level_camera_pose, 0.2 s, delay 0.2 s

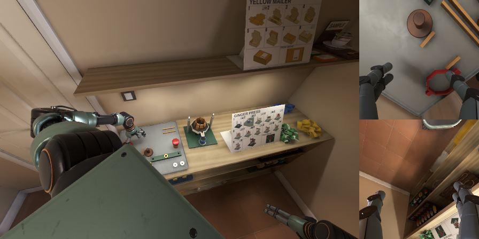R 447 669 18, 17 97 19, -75 0 66, 126, tips 0 -75 146, 12 74 147, -12 74 147. L -308 756 480, 2 100 3, -63 3 -77, 101, tips 0 59 145, 12 -58 147, -12 -58 146. Base. Head 41 48. Camera 1705, 0 74 67, 100 0 0
R612667255517597519425500566126t500500500i500500500m500500500 L423689370502600503437503423101t500500500i500500500m500500500 B500500500 E500500

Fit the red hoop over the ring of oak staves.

L402694367509600497446502416101 E499500
